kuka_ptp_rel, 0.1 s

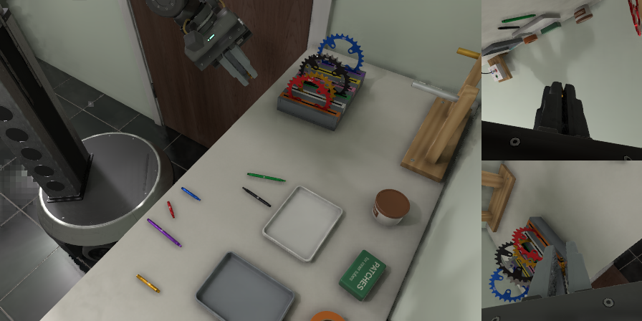R joints 96 40 -115 118 -75 -46 68, 572 -328 147, 61 -22 -76, -79 -25 -56, 13. L joints 40 -14 -54 61 -16 -9 -11, 573 -299 138, 41 -90 -17, 78 25 57, 3. Torso joints 761. Camera 527 -906 594, 3 63 -78, 100 -8 -3

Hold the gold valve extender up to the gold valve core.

R: PTP_REL {A1 0.28, A2 3.35, A3 -0.87, A4 1.24, A5 2.03, A6 -0.89, A7 -3.84}
L: PTP_REL {A1 -0.04, A2 -0.07, A3 -0.07, A4 -0.36, A5 0.10, A6 0.29, A7 -0.13}
L: GRIP(0.1)
SET_torso({t1 1.8})
